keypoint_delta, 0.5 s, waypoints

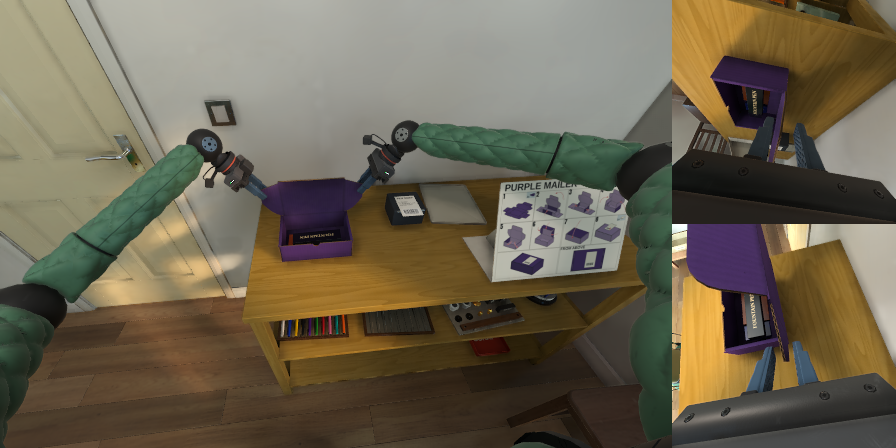R 82 483 703, -59 81 -2, -10 -4 99, 25. L -235 483 673, 58 81 9, -9 -4 99, 29. Camera 1463, 0 68 73, 100 0 0

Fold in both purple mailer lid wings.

R499502499499499506500500495 L502501499500501493498500511
